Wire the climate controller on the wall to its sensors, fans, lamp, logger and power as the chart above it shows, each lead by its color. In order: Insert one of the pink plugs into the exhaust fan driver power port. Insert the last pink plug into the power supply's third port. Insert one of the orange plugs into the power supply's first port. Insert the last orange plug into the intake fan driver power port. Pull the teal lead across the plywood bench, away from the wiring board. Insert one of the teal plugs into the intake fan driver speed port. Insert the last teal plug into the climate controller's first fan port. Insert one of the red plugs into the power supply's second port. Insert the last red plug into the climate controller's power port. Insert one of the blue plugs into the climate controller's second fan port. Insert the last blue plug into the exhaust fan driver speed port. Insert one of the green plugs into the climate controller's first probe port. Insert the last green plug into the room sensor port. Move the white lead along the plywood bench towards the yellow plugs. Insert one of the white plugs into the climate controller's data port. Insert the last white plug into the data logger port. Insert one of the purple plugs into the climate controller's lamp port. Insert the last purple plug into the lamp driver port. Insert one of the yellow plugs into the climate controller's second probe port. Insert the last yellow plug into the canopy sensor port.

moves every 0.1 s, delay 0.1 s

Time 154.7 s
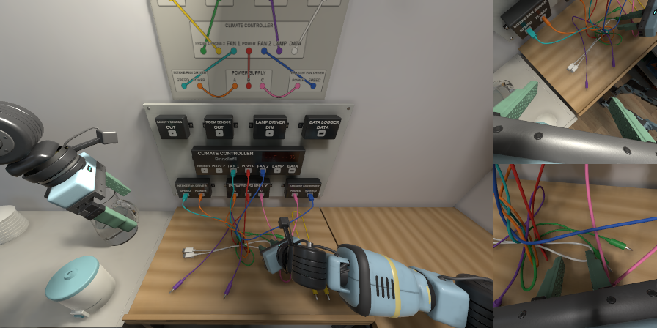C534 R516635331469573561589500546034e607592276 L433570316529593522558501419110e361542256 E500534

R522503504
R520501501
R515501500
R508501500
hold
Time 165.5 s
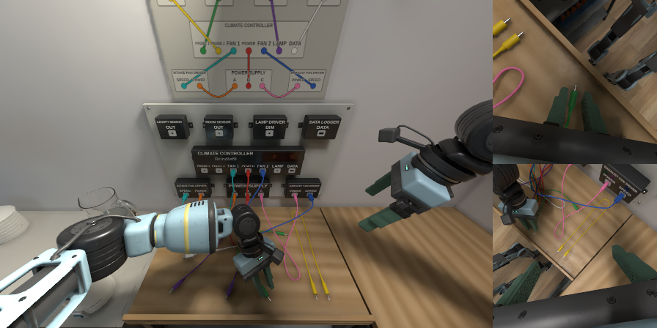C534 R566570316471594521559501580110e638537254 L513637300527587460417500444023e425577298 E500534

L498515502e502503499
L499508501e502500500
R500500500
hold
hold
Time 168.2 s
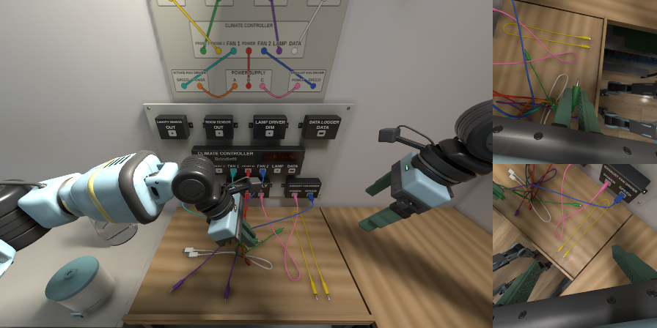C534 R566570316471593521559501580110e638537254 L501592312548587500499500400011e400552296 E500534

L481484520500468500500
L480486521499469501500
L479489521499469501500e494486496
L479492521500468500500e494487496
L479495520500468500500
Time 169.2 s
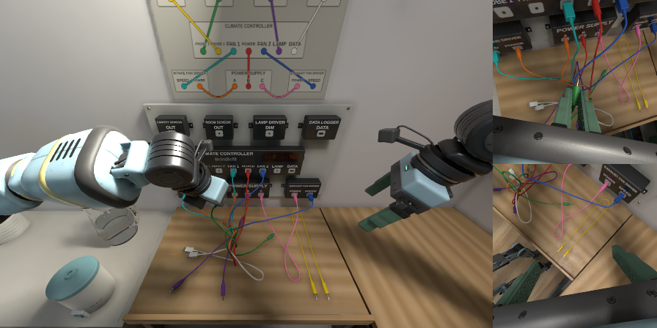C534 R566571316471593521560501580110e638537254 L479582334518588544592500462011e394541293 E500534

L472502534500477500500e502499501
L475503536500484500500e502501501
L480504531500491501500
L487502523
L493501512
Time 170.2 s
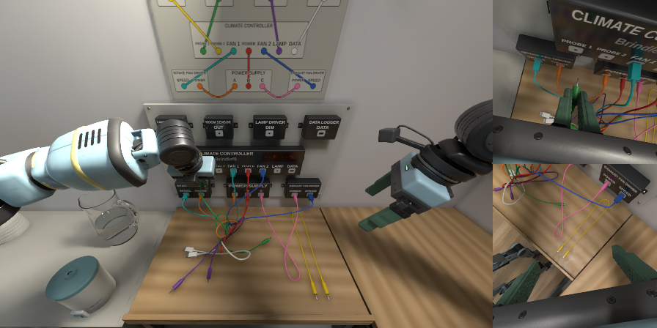C534 R566571316471593521559500580110e638537254 L464583354500588547600500499011e395541293 E500534

L496501509500498499500
L493502518501497499500
L493502521501497500500
L495501519
L497501515501499500500
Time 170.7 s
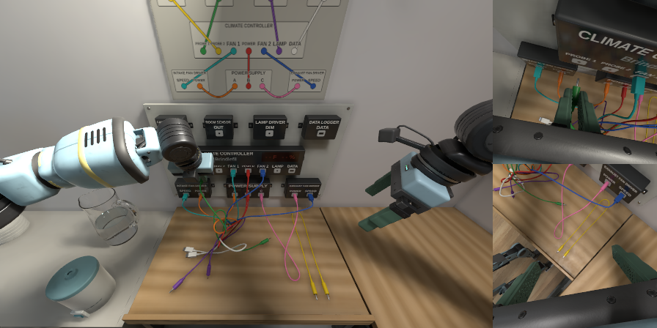C534 R566571316471593521560500580110e638537254 L462584359500588548600500502011e396542294 E500534

L499500512
L500500510
L500500510
L500500509
L500500509
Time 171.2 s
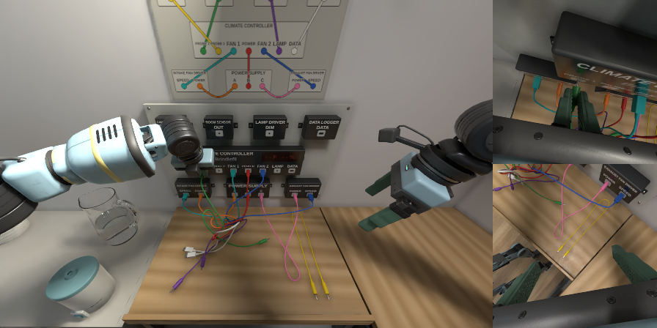C534 R566570316471593521560500580110e638537254 L461584366499587548600500503011e399543296 E500534

L500500507
L500500506
hold
hold
L500500509502500500500
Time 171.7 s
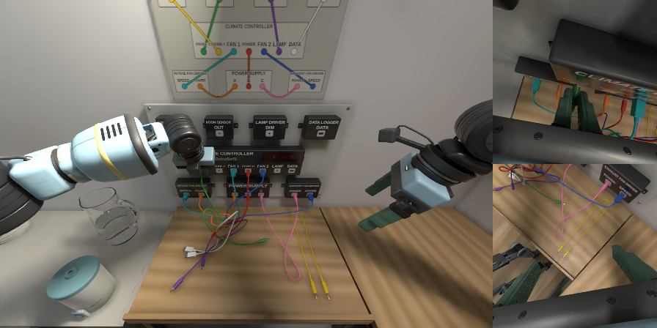C533 R566570316471593521559500580110e638537255 L461584368499588548600500503011e400543297 E500534

L500499512503500500500e504497502
L500499512
hold
L500499505
L500499503502500500500
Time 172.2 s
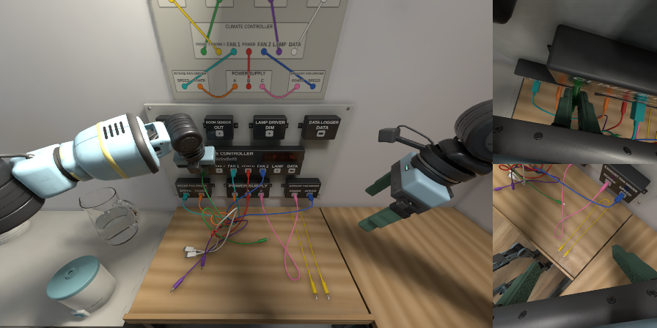C533 R566570316471593521560500580110e638537255 L461584369498588548600500503011e401542297 E500534

L501499500
L501499499
L501499498
hold
hold
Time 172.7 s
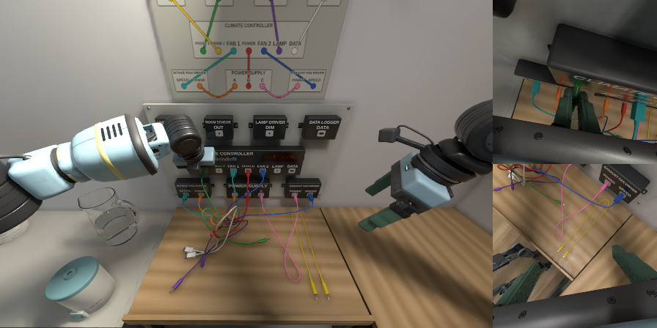C534 R566571316471593521559501580110e638537254 L461584368498587549600500503011e400542296 E500534

R494501500501505501460 L501499498500500500513
R487504502502512501460 L501497498
R478507503503519501460 L501490493
R472509505505525502460e491493518 L500483488
R469511505505529503460e484489525 L499477481
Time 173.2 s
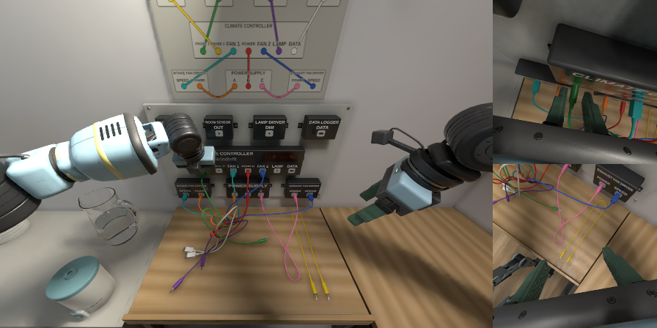C534 R561572317474593528572499570076e636536257 L462583367498587549600500503024e400541296 E500534

R468513505505531503472 L499476473
R467515505506532503500 L498482459499502500500
R468517504506532503500 L494490450498506500540e473493483
R468519504506532502500 L484495449497515500540e462497474
R468522503506532502500 L475497453496524500540e456503466
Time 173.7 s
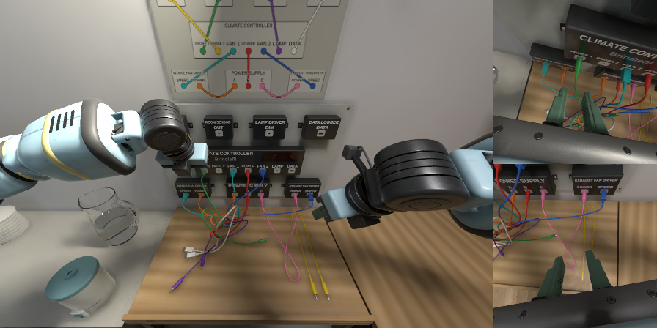C534 R544580319493588547598497520033e623531276 L461572349500587549600500499026e391536290 E500534

R467526503506532502500 L470498461496529501540e455507461
R468530503505532501500 L469499467496531502540e460507460
R469536502505531500500 L469499469496531502540
R469540502505531499500e428513527 L469498470496530502500
R470546504505531498500e425508519 L470498472496529503500
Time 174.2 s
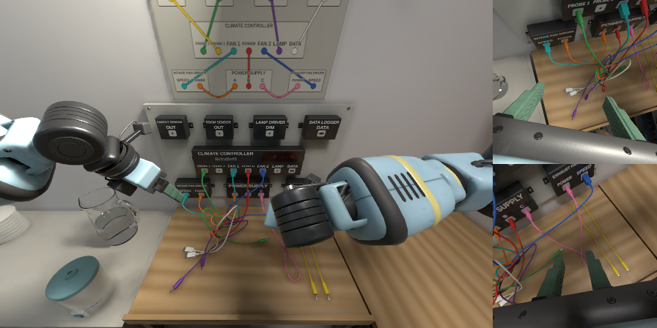C534 R527595321522582552593499462033e591536299 L446571329520590537587501451098e369539270 E500534

R472547508505529497500e430516512 L473499474497526503500
R477547515503523498500e447528506 L479500480498520502500
R484543523502517499500e463531501 L486499487498513502500
R492539530501510499500 L494499494499507501500
R497536532500504500500
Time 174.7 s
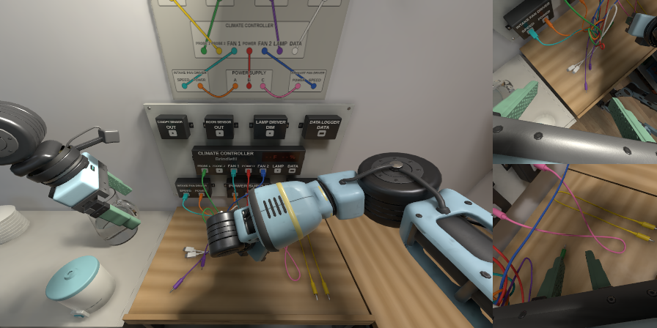C534 R515617326548577543567499426033e558546304 L434570317529593523561501421109e361541256 E500534

R499527528
R500518521
R501508511
R500503503
R500500501
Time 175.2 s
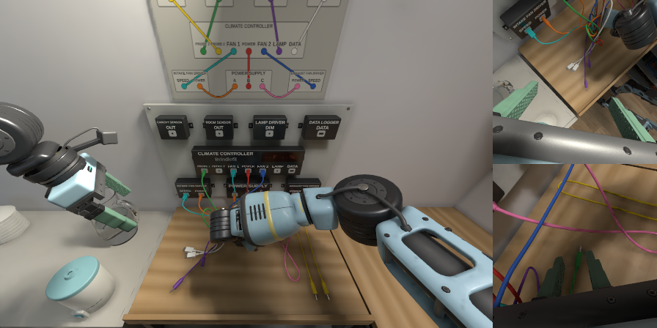C534 R513632339551576540562499422033e553556304 L433571316530593521558500418109e361541256 E500534

R500500500500500500500
hold
R500500500
hold
R501503501501500500500
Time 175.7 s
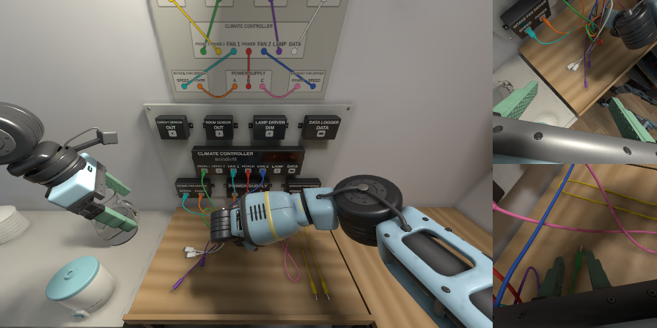C534 R513632339551576540562499422033e553556304 L433571316530593521558500418109e361541256 E500534

R505511503502501498500
R508519504502502497500e496510498
R507521503502501497500e494511498
R504519502e495511498
R502516501
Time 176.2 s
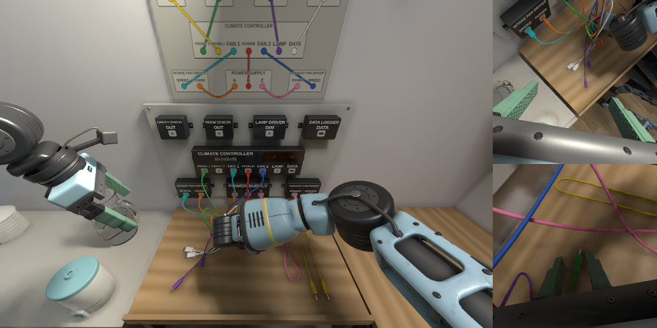C534 R515638341554573541561500421033e551560303 L433571316530593521558500418109e361541256 E500534

R501513501
R500508500
hold
hold
hold
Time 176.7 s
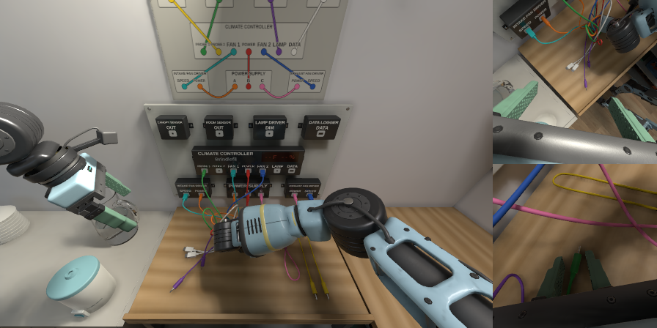C533 R516642341555572542561499421033e550563303 L433571316530593521558500418109e361541256 E500534

R498504499
R497502497500500501466
R497501497
hold
hold
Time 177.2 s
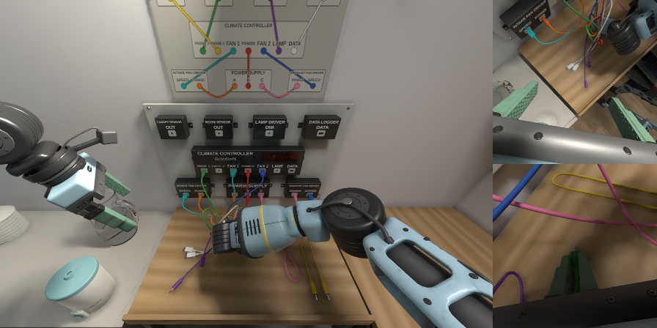C534 R515642340555572542561499421011e549563302 L433570316530593521558500418109e360541256 E500534

R499500500
R499493499
R499484497
R500480496
R500482496
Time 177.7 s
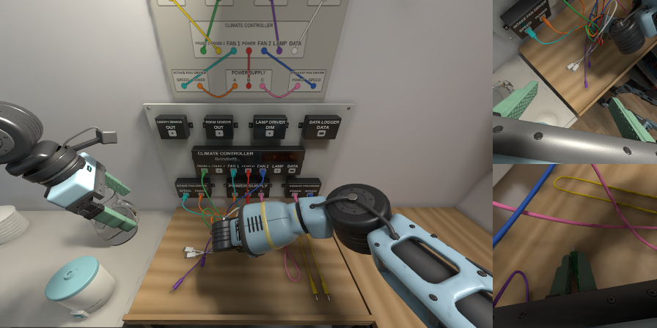C534 R515638339554573542561500421011e551561303 L433570316530593521558500418109e361541256 E500534

R500489498
hold
hold
hold
hold
R502498490e503494501
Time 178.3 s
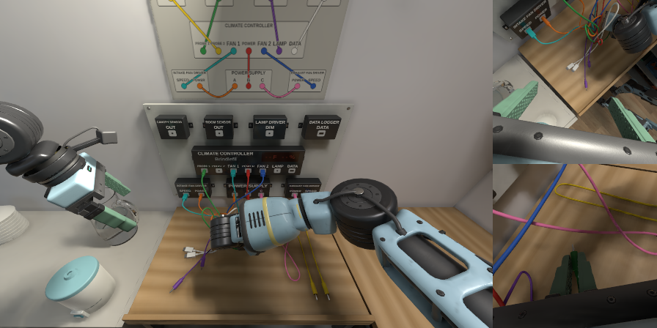C534 R515634338555572542561500421011e552558303 L433570316530593521558500418109e361541256 E500534

R504494479e507491502
R504486468e510489502
R503478462e510488502
R499468466e505480501
R494461471e494465500
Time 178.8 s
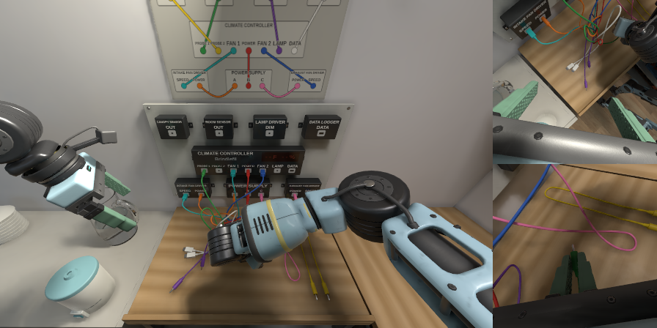C534 R516628326554573542561500421011e556553304 L433570316530593521558500418109e360541256 E500534

R491457475e489457498
R491457476500500500500e492463497
R491455477502496503500
R491457481506491506500
R488462496510485510500
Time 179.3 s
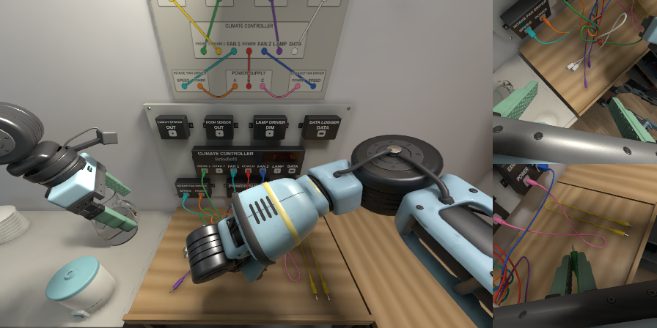C534 R512606312552573544563502422010e554535303 L433571316530593521558500418109e361541256 E500534

R485468512513481513500
R483471519513478516500
R483472520512477518500e537481494
R483472519511477519500e543486493
R482472518509477519500e547493491
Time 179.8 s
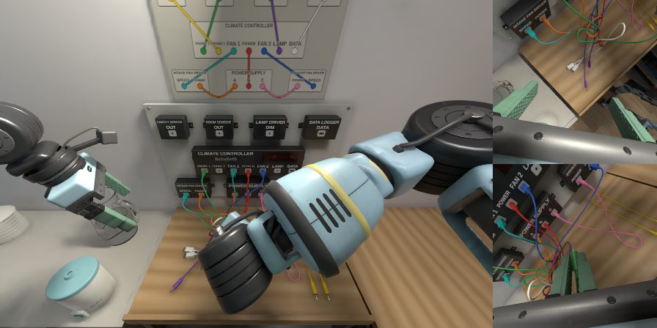C534 R505588317513569571580535452010e566523301 L433571316530593521558500418109e361541256 E500534

R481471518507477520500
R481468520505478521500
R482466523503479520500e548510487
R482464526503481517500e537508488
R484465529502488511500e519499492
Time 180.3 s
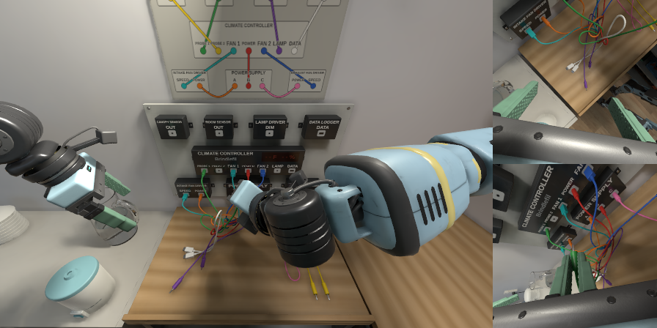C534 R494572327459555573573567489010e591523295 L433570316530593521558500418109e360541256 E500534

R486469532501494506500e502492497
R487475535
R488484535
R490488530
R492496523e488498504
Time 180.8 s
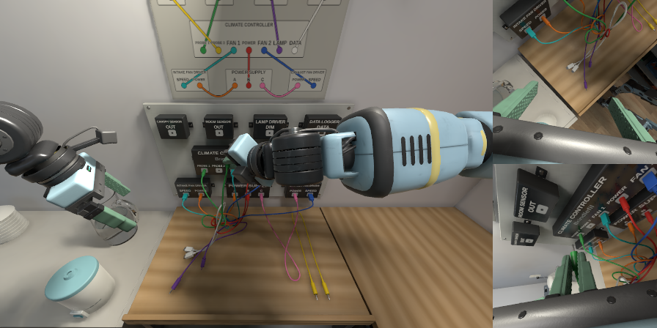C534 R487557345445549568566575499010e593521294 L433570316530593521558500418109e361541256 E500534

R496500513
hold
hold
hold
R496496506
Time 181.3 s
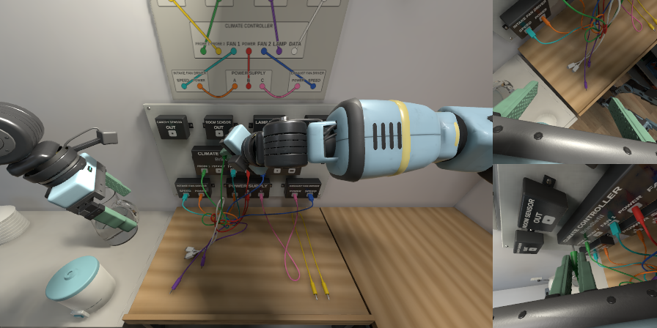C534 R485557351445549568566575499010e590521295 L433571316530593521558500418109e361541256 E500534

R492492511
R490489515501501500500
R489488516502501500500
R490489516502501500500
R493491515e489495501
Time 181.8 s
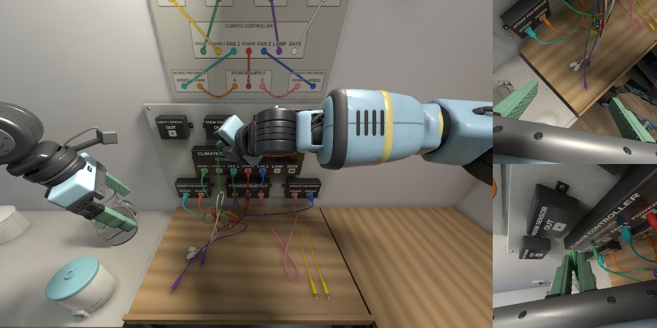C534 R481553357446548569566575500010e584520297 L433571316530593521558500418109e361541256 E500534

R496494513e492497501
R498497511e496500501
R499500506e497501501
Re499499500
hold
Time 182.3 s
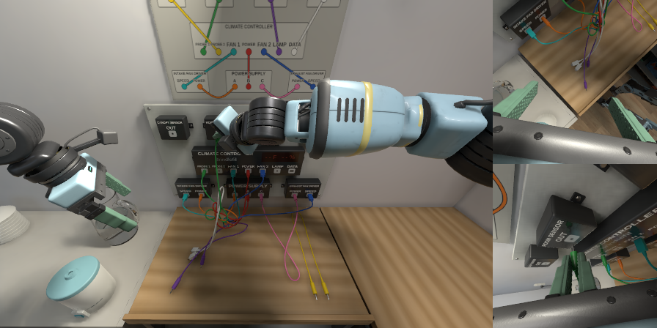C534 R478550363446547570566575500010e580519297 L433571316530593521558500418109e360541256 E500534

hold
hold
hold
R500500505501500500500
R500501509
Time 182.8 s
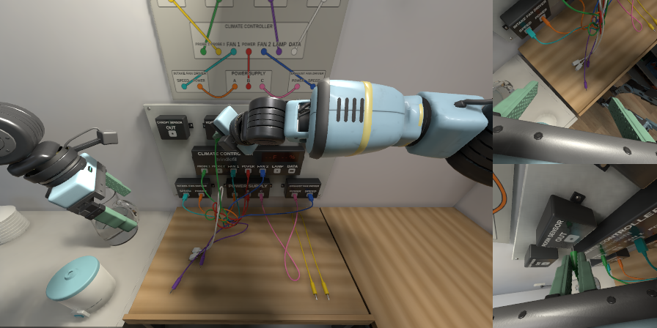C534 R478551363446547570566575500010e580519297 L433571316530593521558500418109e361541256 E500534

R500501511501500500500
R500500510
R501500510
R501500510
R501500508
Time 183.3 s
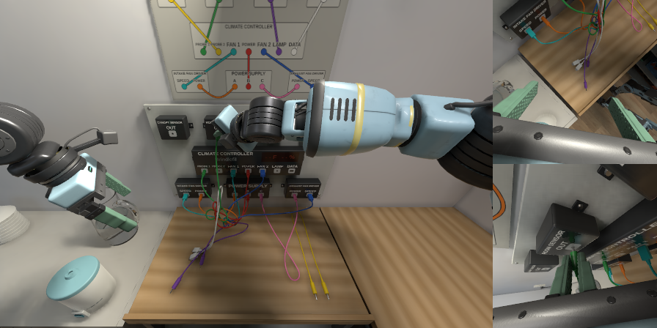C534 R478551368446546570566575502010e579520299 L433571316530593521558500418109e360541256 E500534

hold
R501500506
hold
hold
R501500509
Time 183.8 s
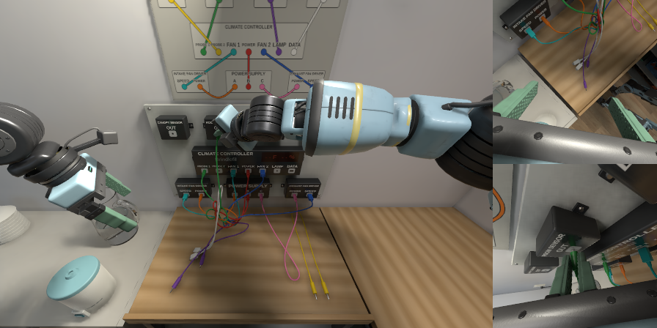C533 R478551369446547570566575501010e579520299 L433571316530593521558500418109e360541256 E500534

R501500512502501500500
R501500512
R501500509
R501500505
R501500502500501500500e499497500
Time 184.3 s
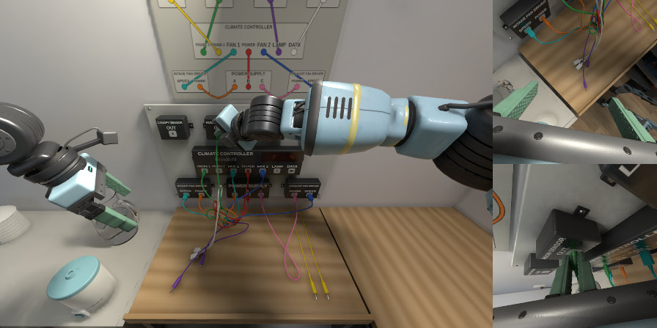C533 R478551370446546570566575502010e578521299 L433571316530593521558500418109e360541256 E500534

R501500500e500497499
R501500498e500499500
R501500498500501500500e499499500
hold
hold
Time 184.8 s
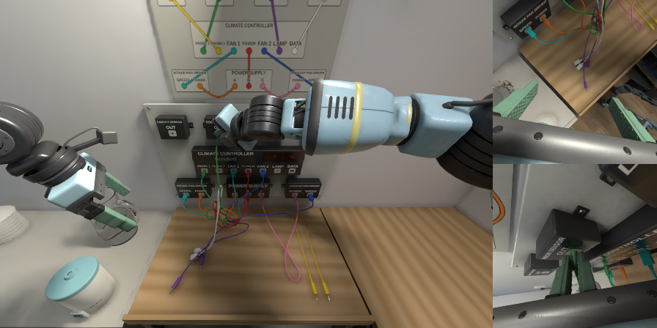C534 R479550369446546571566575501010e579519298 L433571316530593521558500418109e361541256 E500534

hold
R501500498500500500513 L506506501503499496460
R502499497 L512514502506499492460
R506495490 L518524504510498487460
R511490483 L524531505513498482460
R515488476 L528535506516497478460
